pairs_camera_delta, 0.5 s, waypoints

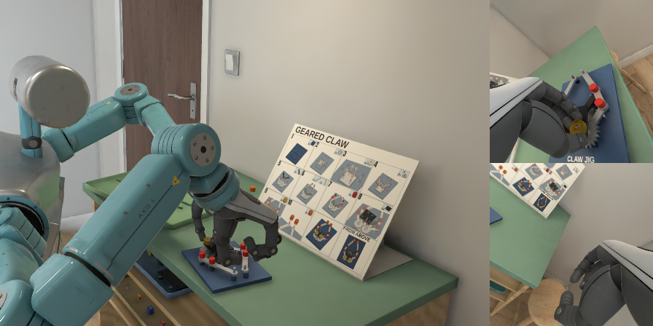R 4 154 734, -4 95 30, 90 -10 43, 8, tips 18 30 107, 18 63 108, 6 43 74. L -85 178 1151, -4 96 29, -85 -18 50, 17, tips 15 -30 124, 24 -62 125, 6 -61 125. Base. Camera 574, 5 -95 -30

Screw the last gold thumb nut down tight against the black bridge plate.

R: position x=+0 y=+0 z=+0 thumb thumb_x=+0 thumb_y=-1 thumb_z=+0 index index_x=+0 index_y=+0 index_z=+0 middle middle_x=+0 middle_y=+0 middle_z=+0 | L: position x=+0 y=+1 z=+0 rotation rx=-0.9 ry=+26.5 rz=+8.5 grip=-15 thumb thumb_x=+1 thumb_y=-14 thumb_z=-4 index index_x=-1 index_y=+8 index_z=-2 middle middle_x=+0 middle_y=+6 middle_z=-2 | base forward=+0 left=+0 turn_left=+0.0
